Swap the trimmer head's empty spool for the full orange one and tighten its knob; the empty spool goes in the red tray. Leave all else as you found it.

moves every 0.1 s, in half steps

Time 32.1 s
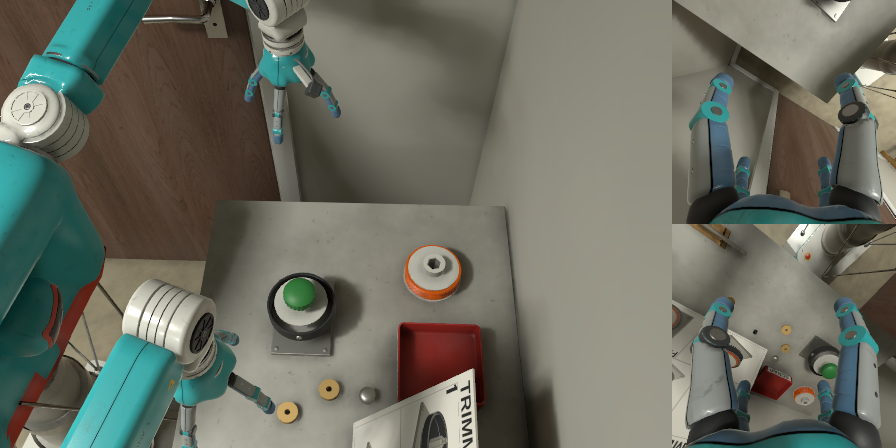C557 R453703321500600500526500597126t500427623i572500623m500572623r428500623e420661258 L475699439501600500474500404126t500573623i573500623m500427623r427500623e419659484

R498498499 L497498501
B503500494
B510500480
L503498497 B516499464
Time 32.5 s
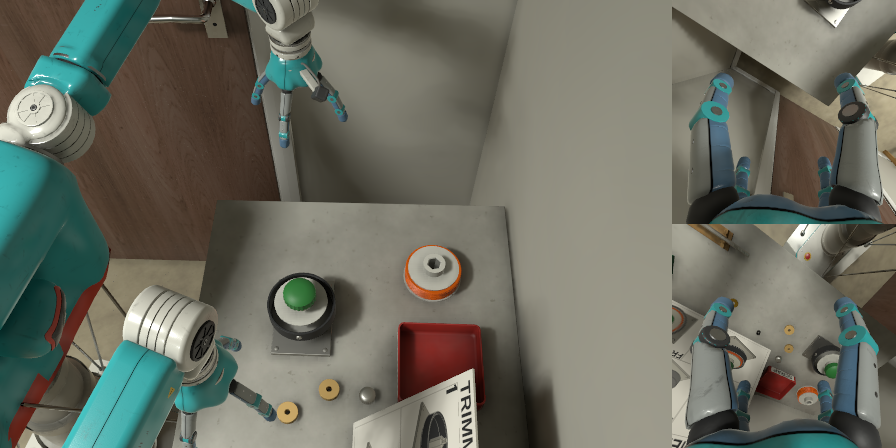C557 R455702317500600500529500596126t500427623i572500623m500572623r428500623e420661257 L479699435501600499470500404126t500573623i573500623m500427623r427500623e424659483

B518499459
B514498468
hold
R493494506 L491494507
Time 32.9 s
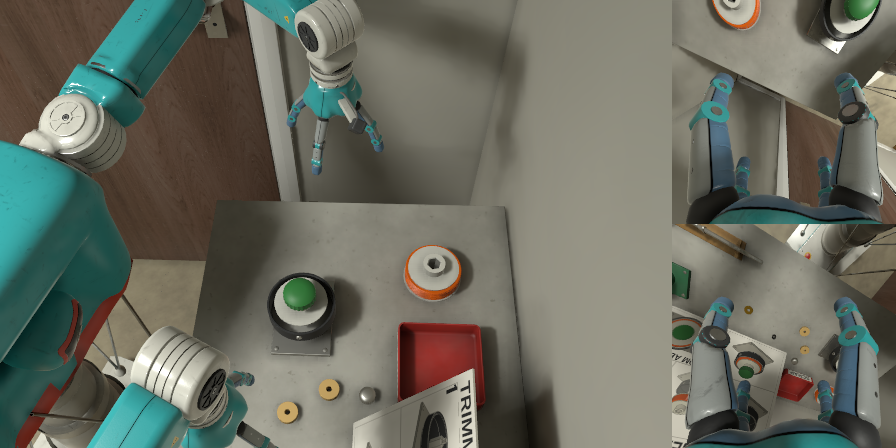C557 R457703309499600500537500593126t500427623i572500623m500572623r428500623e416661250 L491699423500600500463500407126t500573623i573500623m500427623r427500623e441659475

hold
hold
hold
hold
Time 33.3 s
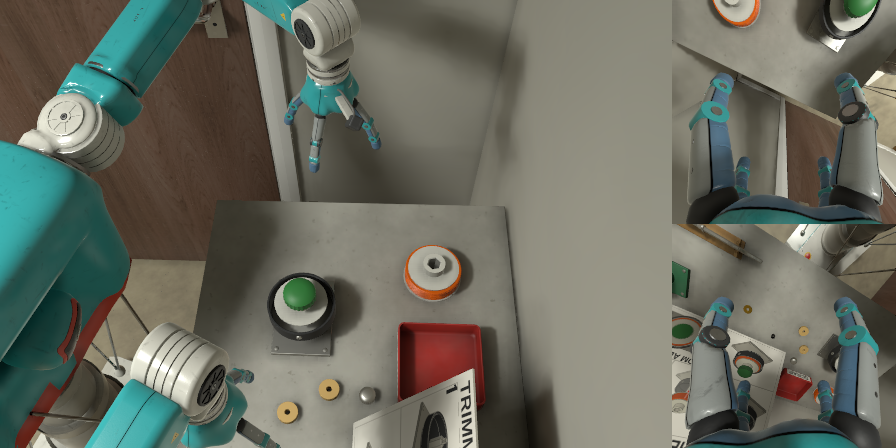C557 R457703309499600500536500593126t500427623i572500623m500572623r428500623e416661251 L490699424500600500464500407126t500573623i573500623m500427623r427500623e440659476

L495496502
hold
hold
hold
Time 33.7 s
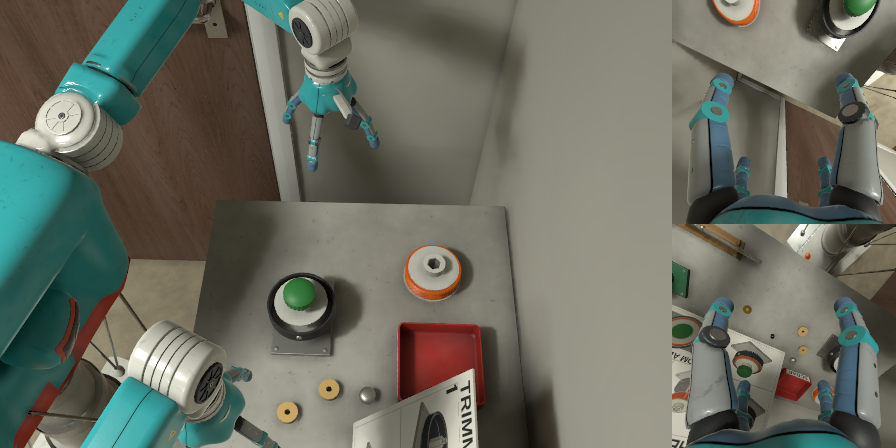C557 R457703309500600500536500593126t500427623i572500623m500572623r428500623e416661251 L490699424500600500464500407126t500573623i573500623m500427623r427500623e440659476

L491508479500530500500t500494500i494500500m500506500r506500500 B500500500
L484518455500562500500t500488500i488500500m500512500r512500500
L481526436500582500500t500488500i488500500m500512500r512500500
L481530431500592500500t500491500i489500500m500511500r511500500
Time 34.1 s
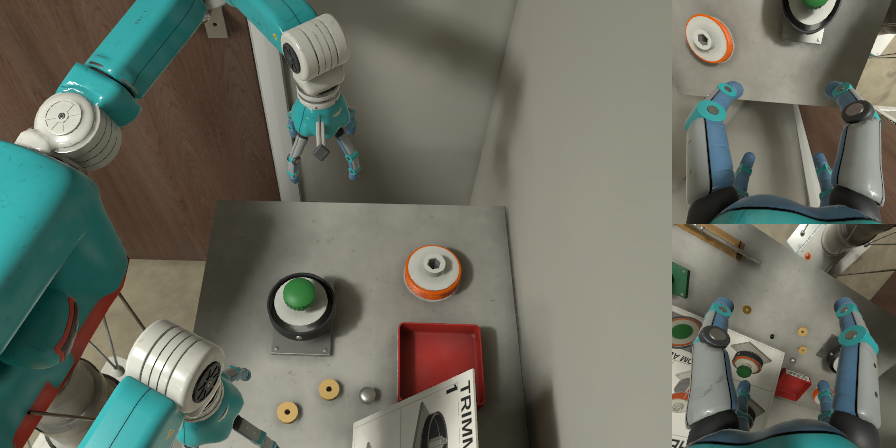C557 R456703310500600500536500593126t500427623i572500623m500572623r428500623e416661251 L487703416500600500432500427112t500562623i562500624m500438624r438500624e443660473

L480532429499596502500t500494500i489500500m500511500r511500500
L480532429499596502500t500495500i489500500m500511500r511500500
L478532426500598500500t500495500i489500500m500511500r511500500e542508465
L478532426498598499500t500494500i489500500m500511500r511500500
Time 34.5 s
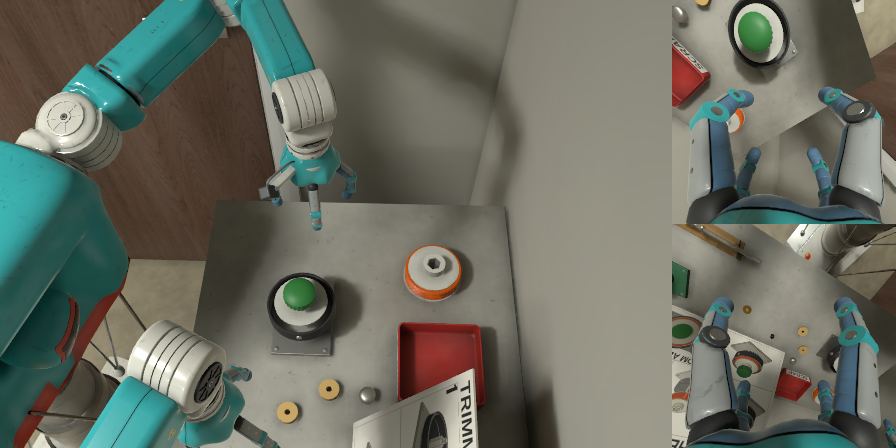C557 R457703309500600500536500593126t500427623i572500623m500572623r428500623e416661251 L483711399500600500400500499090t500554624i549500623m500451623r451500623e453663466

L478532428498598499500t500493500i489500500m500511500r511500500
L480534429499598502500t500492500i495500500m500505500r505500500
L480532429499596502500t500491500i496500500m500504500r504500500
L479530431500594500500t500491500
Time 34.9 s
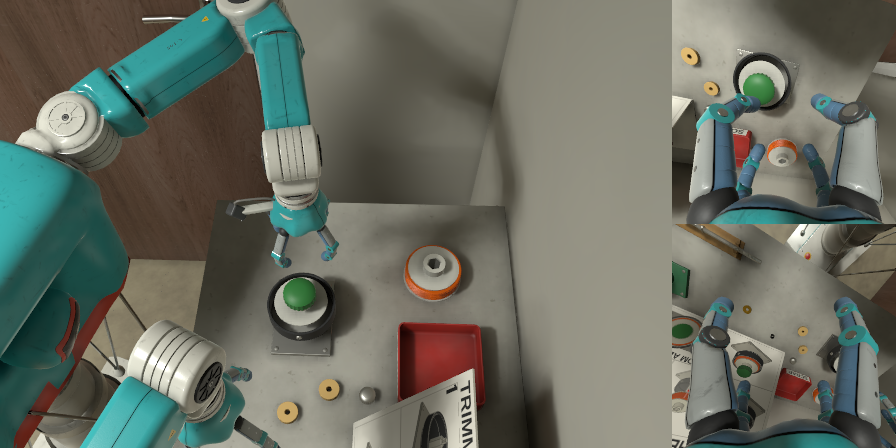C557 R457703309500600500536500593126t500427623i572500623m500572623r428500623e416661251 L478719383500600500424499565073t500545624i541500624m500459624r459500624e463667456

L480526438498584499500t500499500i491500499m500509499r509500499e535520452
L486520451498566499500t500489498i478500495m500522495r522500495e526512459
L492510473500538500500t500495499i494500499m500506499r506500499
L495502491500514500500t500498500i506500501m500494501r494500501
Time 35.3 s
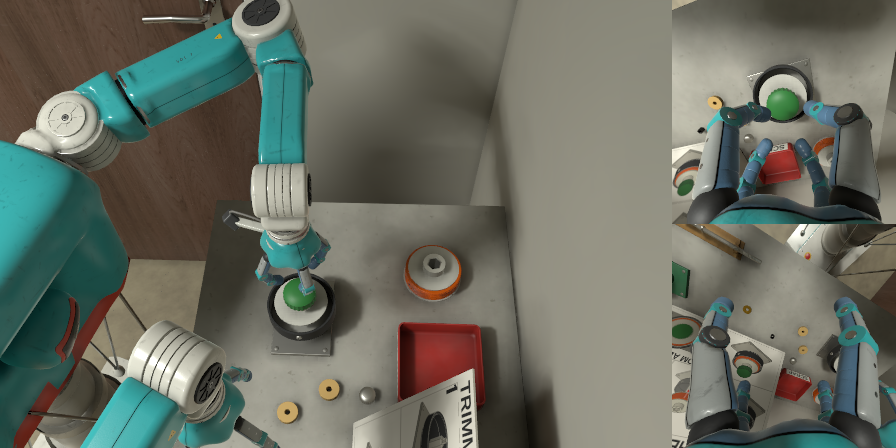C557 R457703309500600500536500593126t500427623i572500623m500572623r428500623e416661251 L476723375500600500456500590052t500536623i529500621m500471621r471500621e469671447

Li512500502m500488502
hold
Lr496500500
hold
